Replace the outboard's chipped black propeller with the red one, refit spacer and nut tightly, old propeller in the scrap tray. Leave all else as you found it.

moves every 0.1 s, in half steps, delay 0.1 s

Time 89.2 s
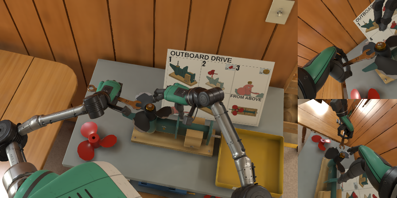C559 R518786410485598510417482554096t515489623i524606624m506604625r491539565l479538558e575769321 L471797427506598520474521406005t518468606i519441609m507455566r490458558l479460553e382786381

Rt500510501i500491501m500491500 L485494503500506500500
Rt500515501i500486501m500488500 L462488509500514500500
Ri500487500m500488500 L447494530498522501500
Ri500489500m500488500 L446510555497528502500
Ri500488500m500488500 L454528581497534502500
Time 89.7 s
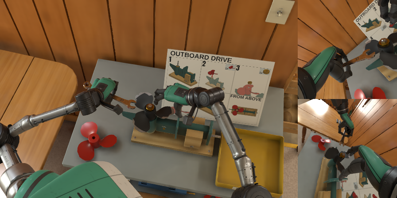C559 R518786410485598510417482553077t515501626i524592625m506594625r490540565l478539560e575769321 L465796429507598519465521409005t518468606i519441609m507455566r490458558l479460553e375783376

Rt500501498i500488500m500488500 L467540596498538501500
R499500506499506498500t500507499i500488500m500488500 L474548602497540500500
R492500510496516498500t500511500i500488500m500488500 L478550601497540500500
R486500512495524496500t500512500i500488500m500488500 L481560594498538501500
R485500513495526496500t500512500i500494500m500488500 L484572585500538500500
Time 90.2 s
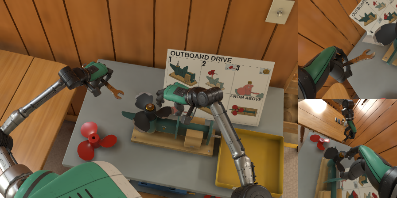C559 R518786411486599509420484558049t515510624i524573626m506575625r490540565l478539560e575768321 L456806453511599513437517424005t518468606i519441609m507455566r490458558l479460553e373784375

R486500515497524495500t500511500i500494500m500495500 L487586568500538500500
R486502515497524495500t500510500m500496500 L492600547498540501500
R486502515495526496500t500501500i500498500 L497608527498530501500
R486500515495526496500t501509498i499493498m500493498r500501499l501500499 L500608510500514500500e524532500
R488500514497524495500t500502500i500499500m500499500r500501501l501500500 L500600500e513528494
